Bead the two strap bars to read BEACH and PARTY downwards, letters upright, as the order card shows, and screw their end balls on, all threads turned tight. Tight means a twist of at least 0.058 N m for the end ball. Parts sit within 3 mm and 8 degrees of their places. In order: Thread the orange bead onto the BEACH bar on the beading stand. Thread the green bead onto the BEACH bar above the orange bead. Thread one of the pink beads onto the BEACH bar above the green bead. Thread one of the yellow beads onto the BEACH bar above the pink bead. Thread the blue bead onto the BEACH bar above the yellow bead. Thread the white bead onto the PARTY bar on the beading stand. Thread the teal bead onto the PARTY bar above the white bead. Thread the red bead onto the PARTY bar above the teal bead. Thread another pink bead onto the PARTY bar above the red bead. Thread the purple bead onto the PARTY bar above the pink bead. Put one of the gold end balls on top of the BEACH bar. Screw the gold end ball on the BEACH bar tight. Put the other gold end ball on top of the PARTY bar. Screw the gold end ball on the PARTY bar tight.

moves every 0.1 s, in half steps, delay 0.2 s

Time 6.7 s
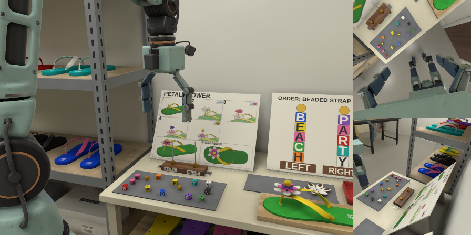C516 R491555439500600500573500431138e443461369

hold
B503498506
B512493520
B523486537
B532481552
B536478560
B535479558
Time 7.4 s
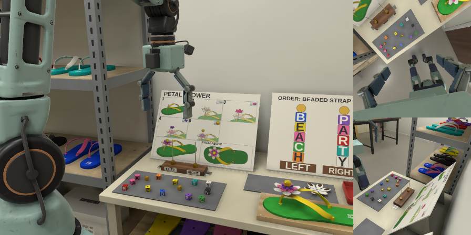C516 R492555446500600500578500437138e448461372

B531482550
B522487535
B510494517
hold
hold
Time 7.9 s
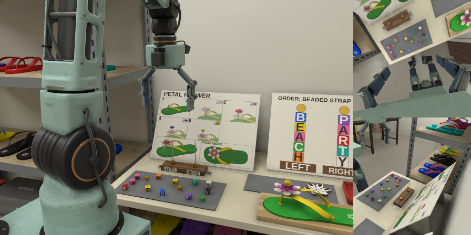C516 R492555462500600499588500452138e463461382

hold
hold
hold
hold
R500502500
R500510500e500510500
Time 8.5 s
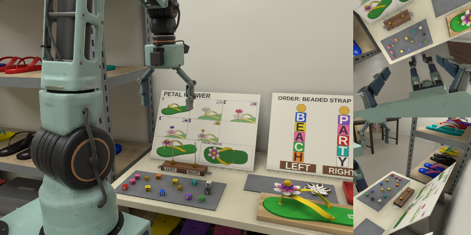C516 R491555462500600500588500452138e463461382

R500524500e500526500
R500540500e500538500
R500550500e501542502
R500550500e501542502
R500544500e500542500
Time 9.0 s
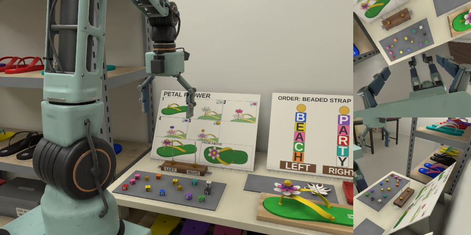C516 R491561462500600500588500452138e463465382

R500542500e500542500
R500542500e500542500
R500540500e500542500
R500540500e500542500
R500540500e500542500
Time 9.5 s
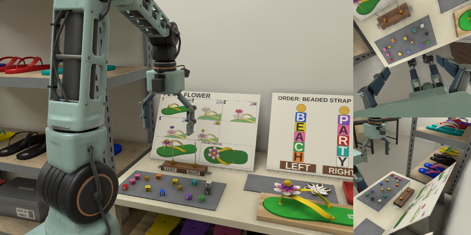C516 R491574462500600500588500452138e463477383

R500542500e500542500
R500540500e500542500
R500534500e499540498
R500522500e498534496
hold
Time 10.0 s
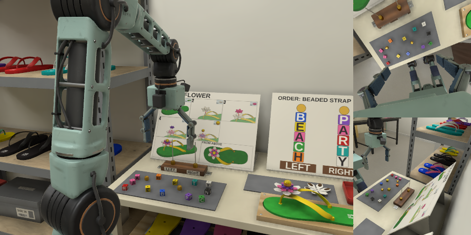C516 R491585462500600500588500452138e463488382

hold
hold
hold
hold
R497506511500496500460
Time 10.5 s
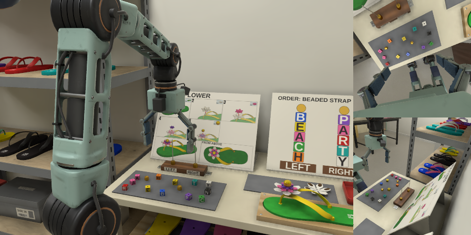C516 R491586462500600500588500452138e463492382

R489514523500492500460
R481526546500486500460
R474536563500482500460
R468544577500478500460
R466546583502474499460
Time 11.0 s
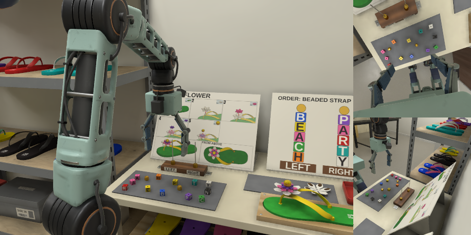C516 R488590469500600499591500459108e466494386

R467544580502476499460
R469538572503478501460
R476528555503484501469
R487516531502490499500
R494508514
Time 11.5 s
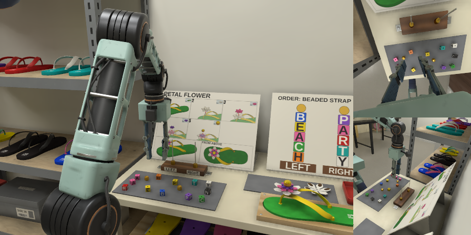C516 R480602489500600499598500479035e473501405

hold
hold
hold
R502512499
R505526497
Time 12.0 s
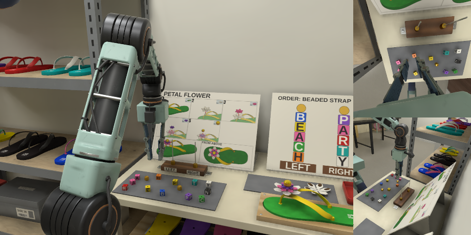C516 R478603492500600500598500482026e474503409

R509548495
R512562496
R508560498
R504548498
R501536497
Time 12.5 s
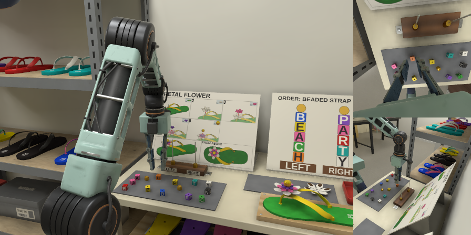C516 R481614491500600500598500482026e476505412

R502526499
R500514500
R500506500
hold
R500500500500500500482
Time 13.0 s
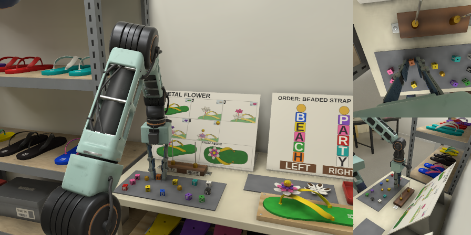C516 R481622491500600500598500482026e477507415

hold
hold
hold
hold
hold
hold
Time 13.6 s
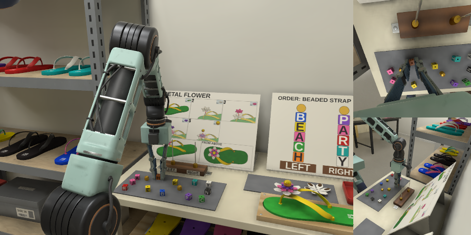C516 R481622491500600500598499482015e477507415

hold
R500486500
R501470502
R504444503500504500500
R509424509500508500500
R518410522500510500500
R528410537498510501500
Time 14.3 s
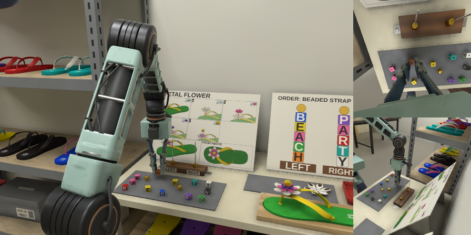C516 R481615491501600500598499481015e476506412

R534414548498510501500
R537420555500510500500
R536448565500510500500
R532478571500510500500
R523510553500508500500
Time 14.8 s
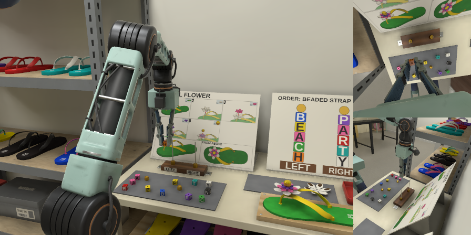C516 R488592501500600500596500472015e477508415

R511520530
R503514510
hold
hold
hold
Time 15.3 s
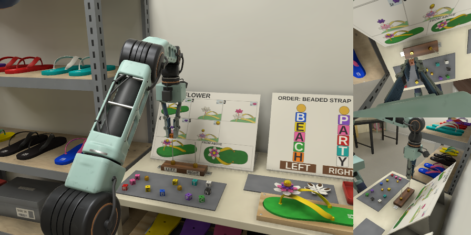C516 R493591513500600500594500467015e480517426

R501502502
R501506502
R499510503
R498512501
R500510500
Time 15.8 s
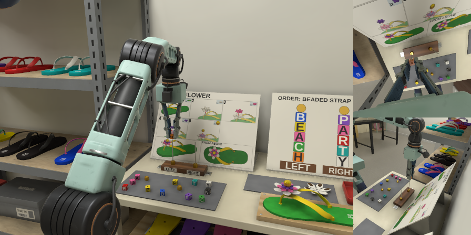C516 R493592513500600500594500467015e480517426

R500506500
hold
hold
hold
R500510500
R500526500
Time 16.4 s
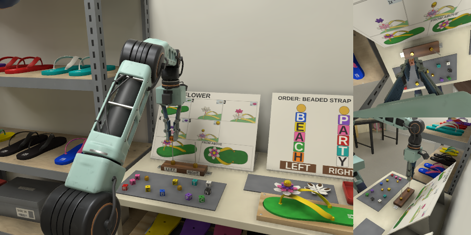C516 R493594513500600500594500467015e480517426

R500548500
R502562499
R502570499
R500566500
R500550500
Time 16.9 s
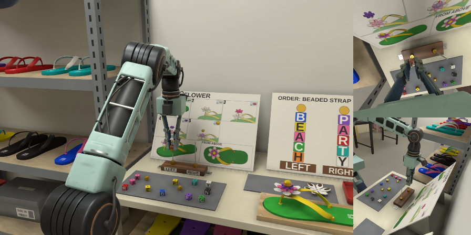C516 R493605513500600500594500467015e481518427

R500530500501500497511
R500512500
R500504500500500500500
hold
hold
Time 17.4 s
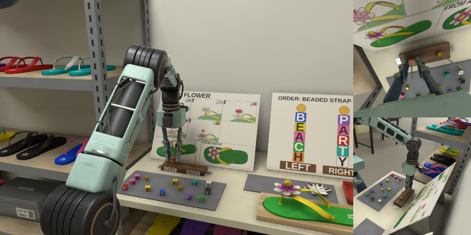C516 R493614513501600500594500467026e481520429

hold
R496498488
R491498473
R484494452500494500500
R483494432500488500500e499454445
R503496418500484500500
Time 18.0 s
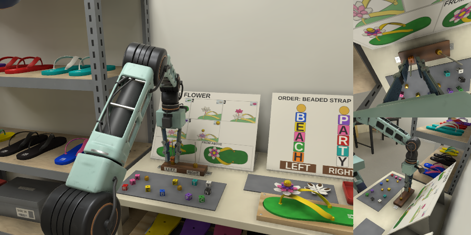C516 R492614510500600500594500467026e481518427

R528498409500480500500
R543500408498478501500
R548502410498478501500
R550502414498478501500
R550500414498478501500
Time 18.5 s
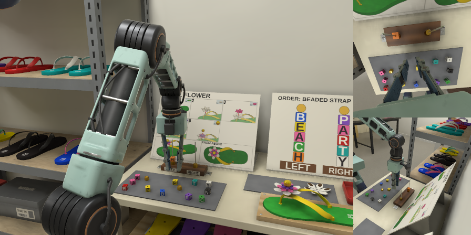C516 R496613489501600501598500482026e481506410

R549500412497478499500
R550502414497478499500
R547502420499480498500
R541502427498482501500
R529500447498486501500
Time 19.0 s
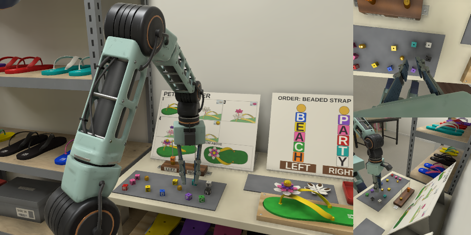C516 R509614465500600501600500503026e481499394

R518500469497492499500
R509500486
hold
R500500500500500500500
hold
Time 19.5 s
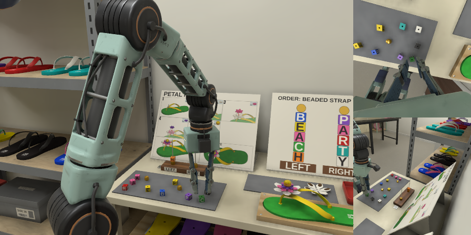C516 R516614453500600500599500514026e479497388

hold
R500516500
R500530500
R500534500
R500528500
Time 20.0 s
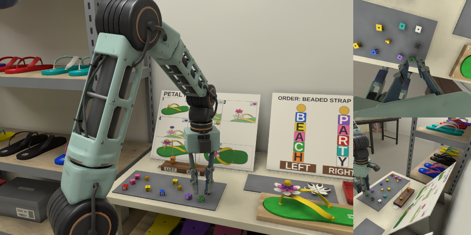C516 R516615453500600500599500514026e480497388

R500518500
hold
hold
R500500500500500500482
hold
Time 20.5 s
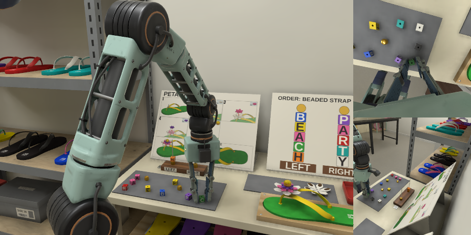C516 R516621453500600500599500514026e482498390

hold
hold
hold
hold
hold
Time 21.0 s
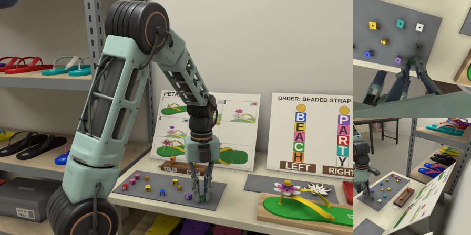C516 R516621453500600500599500514015e482498391

hold
R500486500
R498470501
R494448510500506500500
R487434522500514500500
R475438549500516500500
R460450572498516501500
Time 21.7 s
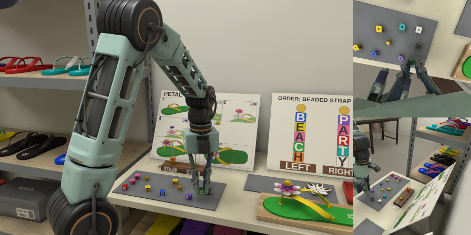C516 R515613454500600500599500510015e479497389

R454460586498518501500
R453462589500518500500
R454462586503518501500
R454462586503518501500
R453462585501518502500
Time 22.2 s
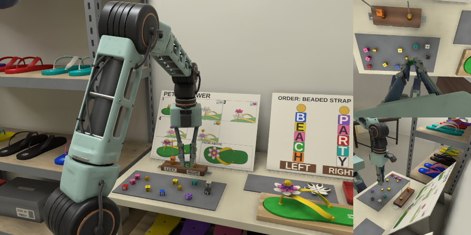C516 R505600474501600499600499494015e478498395

R454462586500518500500
R458464589502518499500
R465468590503518501500
R487482590501518502500
R508496581501516502500
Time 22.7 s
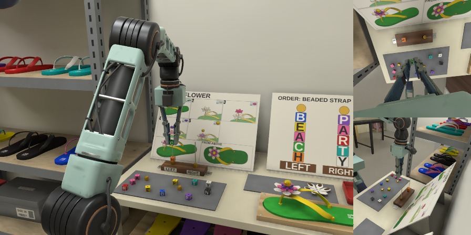C516 R492590498500600499597499477015e479505410

R513512556502512499500
R509518527
R505514509
hold
hold
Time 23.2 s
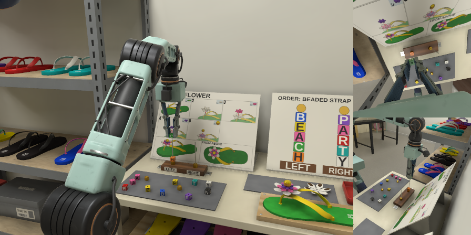C516 R493591513500600500594499467015e480517426

hold
R498506501e509504500
R499512503e510504502
R499520503e505504502
R500524500e503502501
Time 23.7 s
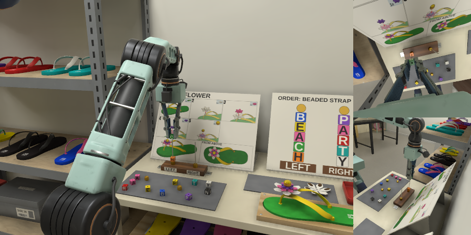C516 R493592513501600500594499467015e481517426

R500540500
R500552500
R500560500
R500558500
R502542499
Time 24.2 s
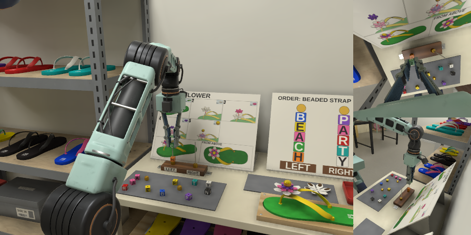C516 R493602513501600500594499467015e482518427

R502526499501500502510
R500510500
R500504500500500500500
hold
hold
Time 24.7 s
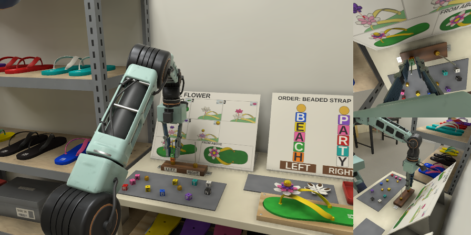C516 R493610513500600500594500467025e483520428

hold
R495498487
R486498469500500500496
R472496445500492500500
R453498430500482500500
